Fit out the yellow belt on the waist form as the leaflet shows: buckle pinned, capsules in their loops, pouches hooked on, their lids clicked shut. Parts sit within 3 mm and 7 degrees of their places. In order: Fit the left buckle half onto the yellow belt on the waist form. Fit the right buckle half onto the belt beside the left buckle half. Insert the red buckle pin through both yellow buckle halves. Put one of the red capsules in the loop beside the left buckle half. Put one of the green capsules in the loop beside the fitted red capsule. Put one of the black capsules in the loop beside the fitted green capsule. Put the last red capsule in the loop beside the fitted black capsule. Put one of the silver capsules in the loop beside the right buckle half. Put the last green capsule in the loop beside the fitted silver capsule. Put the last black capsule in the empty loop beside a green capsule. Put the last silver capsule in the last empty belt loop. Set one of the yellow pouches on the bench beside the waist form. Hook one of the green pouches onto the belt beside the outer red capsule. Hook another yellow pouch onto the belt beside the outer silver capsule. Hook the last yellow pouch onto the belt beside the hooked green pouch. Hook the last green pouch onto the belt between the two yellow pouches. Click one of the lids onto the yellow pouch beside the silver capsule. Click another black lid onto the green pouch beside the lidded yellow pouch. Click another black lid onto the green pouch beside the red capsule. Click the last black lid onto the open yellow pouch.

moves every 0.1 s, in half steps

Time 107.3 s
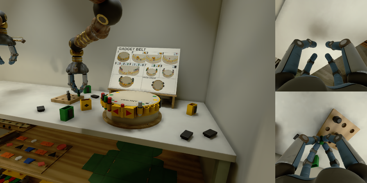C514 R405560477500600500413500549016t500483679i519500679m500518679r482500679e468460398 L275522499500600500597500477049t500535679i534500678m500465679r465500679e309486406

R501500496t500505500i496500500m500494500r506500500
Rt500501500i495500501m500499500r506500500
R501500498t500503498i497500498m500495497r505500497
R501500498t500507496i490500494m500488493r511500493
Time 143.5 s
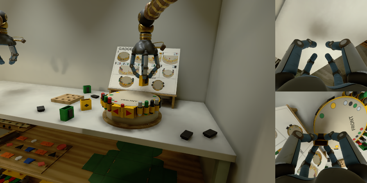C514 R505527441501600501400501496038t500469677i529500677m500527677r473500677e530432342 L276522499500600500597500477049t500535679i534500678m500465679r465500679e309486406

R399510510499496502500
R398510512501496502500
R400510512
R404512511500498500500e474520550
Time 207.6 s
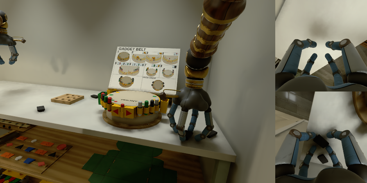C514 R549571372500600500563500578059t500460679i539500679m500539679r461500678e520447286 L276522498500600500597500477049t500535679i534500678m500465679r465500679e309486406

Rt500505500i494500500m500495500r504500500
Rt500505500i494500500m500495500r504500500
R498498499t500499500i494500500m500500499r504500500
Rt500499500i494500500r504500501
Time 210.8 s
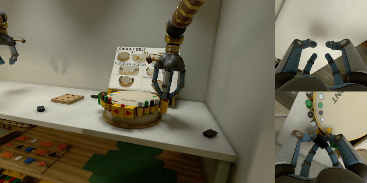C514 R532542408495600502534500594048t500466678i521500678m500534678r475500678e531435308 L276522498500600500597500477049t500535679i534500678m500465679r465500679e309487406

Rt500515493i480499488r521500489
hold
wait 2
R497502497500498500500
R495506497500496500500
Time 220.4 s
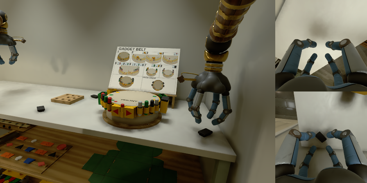C514 R567558379499600500581501559061t500460679i540500678m500540679r460500679e525442294 L276522499500600500597500477049t500535679i534500678m500465679r465500679e309487406

R496514499
R498504499500502500500
hold
hold
R498498499
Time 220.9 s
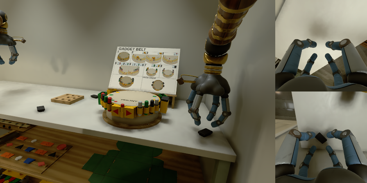C514 R566559379499600500582501557061t500460679i540500678m500540679r460500679e525444294 L276522498500600500597500477049t500535679i534500678m500465679r465500679e309487406

hold
hold
R499500498
R501502498
R503508497502502499500
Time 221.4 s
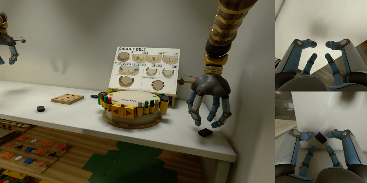C514 R567560379499600500582501557061t500460679i540500678m500540679r460500679e525444295 L276522498500600500597500477049t500535679i534500678m500465679r465500679e309487406

R505512497e501502512
R507516496499504498500
R507518496
R505524497
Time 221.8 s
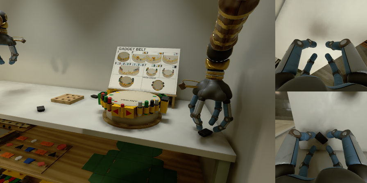C514 R569564378500600500583500556061t500460679i540500678m500540679r460500679e524445297 L276522498500600500597500477049t500535679i534500678m500465679r465500679e309486406

R503526497502502499500
R501526498
R499522498t500503500i498500500m500497500r502500500
R498516499t500505500i496500500m500495500r504500500
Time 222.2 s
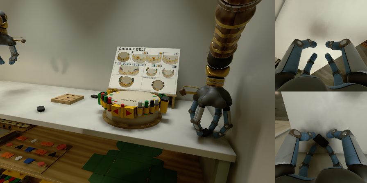C514 R570570378500600501584500555060t500460679i540500678m500540679r460500679e523449299 L276522498500600500597500477049t500535679i534500678m500465679r465500679e309486406

R498510499t500505500m500495500r504500500
R498504499t500505500i496500500m500495500r504500500
Rt500502500i496500500m500495500r504500500
Rt500499500i496500501m500500499r504500501
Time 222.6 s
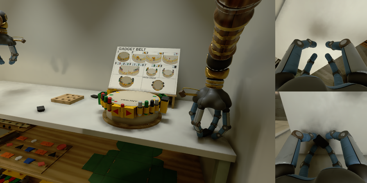C514 R570571378500600501584500555051t500465679i534500679m500536680r466500679e522450300 L276522498500600500597500477049t500535679i534500678m500465679r465500679e309486406

Ri496500500m500500499r504500500
Ri495500500r505500500
Rt500501500i495500500r506500500
Ri495500500r505500500
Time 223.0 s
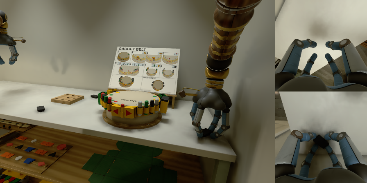C514 R570572378500600501584500555052t500464679i529500679m500536679r471500679e522450300 L276522498500600500597500477049t500535679i534500678m500465679r465500679e309486406

Ri495500500r505500500
Ri495500500r506500500
Ri495500500r505500500
Ri499500500r506500500
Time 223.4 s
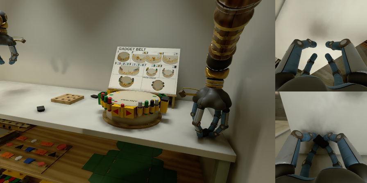C514 R570571378500600500584500555052t500464679i525500680m500536679r476500680e522450300 L276522498500600500597500477049t500535679i534500678m500465679r465500679e309486406

Rt500505498i495500497m500495498r505500497
R498498499t500511496i486500493m500487495r513500493
R496488501t500515493i478500488m500479491r520500488
R496474501500498500500t500515493i477500487m500478490r521500487
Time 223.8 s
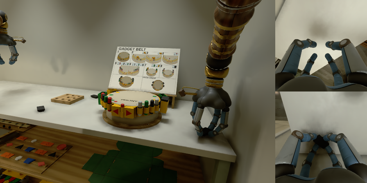C514 R569570379500600501583500555048t500467678i524500679m500535678r478500678e522450299 L276522499500600500597500477049t500535679i534500678m500465679r465500679e309486406

R492458508500492500500r521500488e514476496
R482446519500486500500e518470499
R473442532500478500500e518470506
R466442544501470502500e516472512
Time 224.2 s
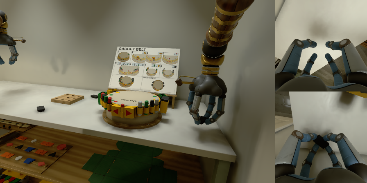C514 R565559384500600501575499566048t500467678i523500679m500534678r478500678e526444298 L276522498500600500597500477049t500535679i534500678m500465679r465500679e309487406

R462444551501464502500e519472524
R458448552501464502500e520470528
R460448552501464502500
R460448552501462502500
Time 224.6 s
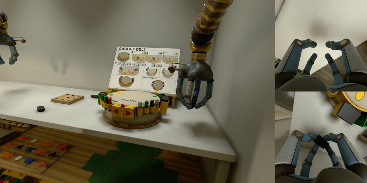C514 R557547396499600501554500584048t500467678i523500679m500534678r478500678e530437302 L276522499500600500597500477049t500535679i534500678m500465679r465500679e309486406

R458452554502462501500
R457458557501464504500
R456462559501464502500
R452468562501464502500e511480559
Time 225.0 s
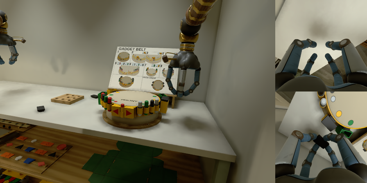C514 R548539409498600501527500596048t500467678i523500679m500534678r478500678e533432310 L276522498500600500597500477049t500535679i534500678m500465679r465500679e309487406

R450474563501464502500e510480561
R452476562501464502500
R456478559501464502500
R458484554501466502500
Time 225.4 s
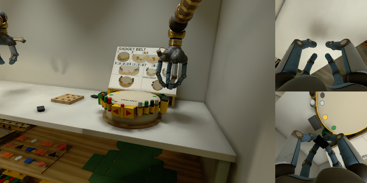C514 R538534423496600500500500600048t500467678i523500679m500534678r478500678e534429323 L276522499500600500597500477049t500535679i534500678m500465679r465500679e309487406

R466502542501470502500
R476516527501476502500
R487528514501482502500
R495532503502488499500
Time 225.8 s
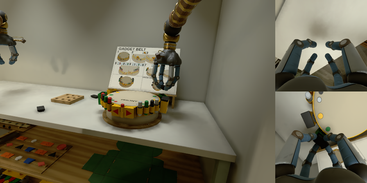C514 R534539429495600499482500598048t500467678i523500679m500534678r478500678e533431331 L276522499500600500597500477049t500535679i534500678m500465679r465500679e309487406

R498524499502492499500e494510518
R497514497
hold
R498500499
